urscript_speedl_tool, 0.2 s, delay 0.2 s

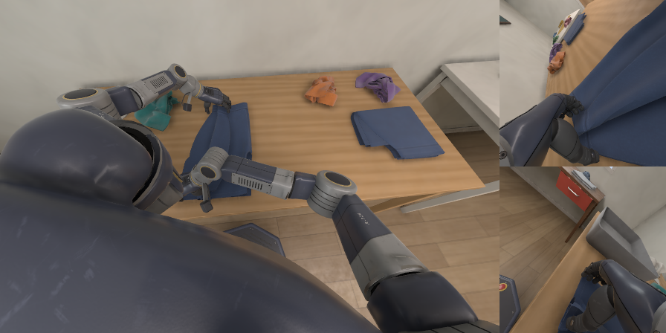R -203 592 176, 0 100 0, -99 0 -11, 79, tips 15 -1 124, 21 94 125, 4 94 125, -13 94 122, -28 95 107. L -150 591 596, 1 98 21, -99 4 -10, 80, tips 15 0 125, 21 -94 125, 3 -94 125, -13 -95 122, -27 -94 107. Base. Head 29 63. Camera 1422, 0 89 45, 100 0 0

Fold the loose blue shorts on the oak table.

speedl(in_tool([0.000, 0.031, -0.002, -0.22, 0.03, 0.00]), a=5) # right
rq_move(51) # right
set_thumb([-0.001, 0.011, 0.001]) # right
set_index([0.000, 0.000, 0.000]) # right
set_middle([0.000, 0.000, 0.000]) # right
set_ring([0.000, -0.006, 0.000]) # right
set_little([0.002, -0.010, 0.005]) # right
speedl(in_tool([-0.001, 0.018, 0.006, -0.28, 0.11, 0.01]), a=5) # left
rq_move(55) # left
set_thumb([0.005, -0.020, 0.000]) # left
set_index([0.000, 0.016, 0.000]) # left
set_middle([0.005, 0.006, 0.000]) # left
set_ring([0.000, 0.006, 0.000]) # left
set_little([-0.001, 0.004, 0.007]) # left
set_base([0.000, 0.000, 0.00])
set_head([0.00, 0.00])
